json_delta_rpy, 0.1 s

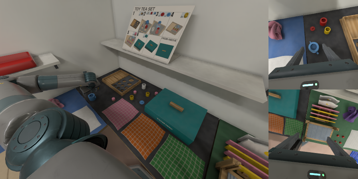R 410 -323 1147, 0 0 -100, 0 -100 0, 128. L 324 693 851, 5 55 -84, 100 -9 0, 84. Base. Head 38 42. Camera 118 52 1394, 58 46 -67, 62 -79 0

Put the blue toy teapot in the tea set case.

{"left": {"position": {"x": 0.4, "y": 0.9, "z": -5.5}}}
